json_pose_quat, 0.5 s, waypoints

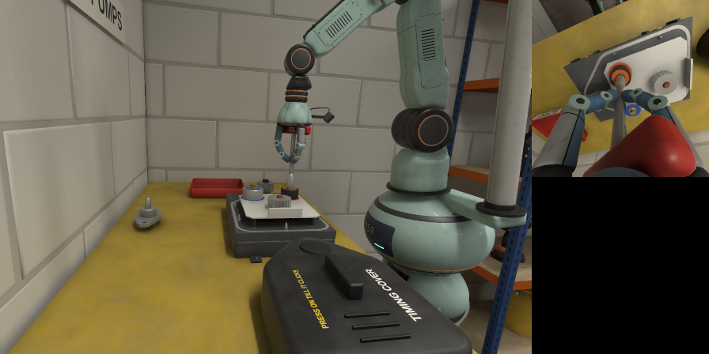R 332 -40 1047, 0 1 -100, 76 65 1, 6, tips 0 -12 146, 9 5 145, -10 5 145. Base. Camera 555 743 1161, -19 -96 -21, -98 18 5
{"arm": {"position": [0.332, -0.040, 1.047], "rotation": [0.000, 0.417, 0.909, 0.003], "gripper": 0.006, "thumb": [0.000, -0.012, 0.146], "index": [0.009, 0.005, 0.145], "middle": [-0.010, 0.005, 0.145]}, "base": [0.000, 0.000, 0.000]}

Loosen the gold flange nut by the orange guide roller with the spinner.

{"arm": {"position": [0.333, -0.040, 1.048], "rotation": [0.001, -0.161, 0.987, -0.002], "gripper": 0.004, "thumb": [0.000, 0.006, 0.136], "index": [-0.009, -0.007, 0.132], "middle": [0.010, -0.008, 0.130]}}
